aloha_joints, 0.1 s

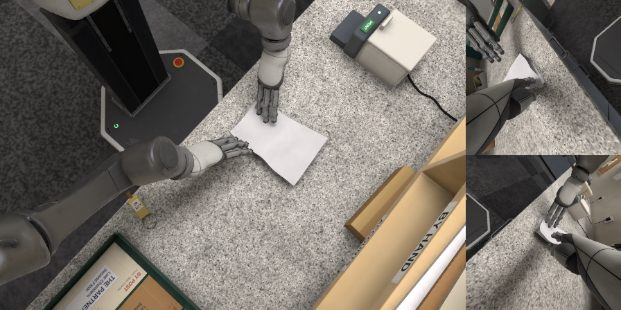R joints 87 58 -132 129 5 -28 50, 472 -159 84, 26 -22 -94, 12 97 -20, 39, tips 30 105 101, 29 155 104, 5 165 110, -19 156 105. L joints 23 46 -64 133 20 -80 -5, 443 164 33, 27 43 -86, -26 89 37, 39, tips 30 -105 101, 29 -155 105, 4 -166 110, -19 -156 105. Torso joints 850. Camera 623 -233 953, -15 17 -97, 75 66 -1
[0.409, 0.799, -1.124, 2.315, 0.347, -1.402, -0.087, 0.38, 0.030, -0.105, 0.101, 0.029, -0.155, 0.105, 0.004, -0.166, 0.110, -0.019, -0.156, 0.105, 1.513, 1.021, -2.311, 2.246, 0.088, -0.492, 0.880, 0.38, 0.030, 0.105, 0.101, 0.029, 0.155, 0.104, 0.005, 0.165, 0.110, -0.019, 0.156, 0.105, 0.850]

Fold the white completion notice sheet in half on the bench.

[0.405, 0.786, -1.130, 2.318, 0.329, -1.421, -0.073, 0.38, 0.030, -0.104, 0.101, 0.029, -0.155, 0.105, 0.005, -0.166, 0.109, -0.019, -0.156, 0.105, 1.513, 1.021, -2.311, 2.246, 0.088, -0.492, 0.880, 0.38, 0.030, 0.105, 0.101, 0.029, 0.154, 0.104, 0.005, 0.165, 0.110, -0.019, 0.156, 0.105, 0.850]
